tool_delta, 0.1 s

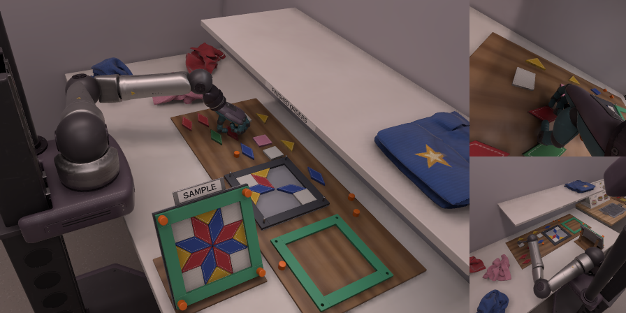R 47 842 1135, 0 100 0, 100 0 9, 18, tips 17 24 107, 17 69 108, 6 44 74, -10 40 66, -21 39 59. Base. Camera 851, 4 64 77, 100 -7 0

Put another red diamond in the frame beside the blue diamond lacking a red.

R500500500500500500497t500501499i501497499m500500498r500500497l500500498 B500500500
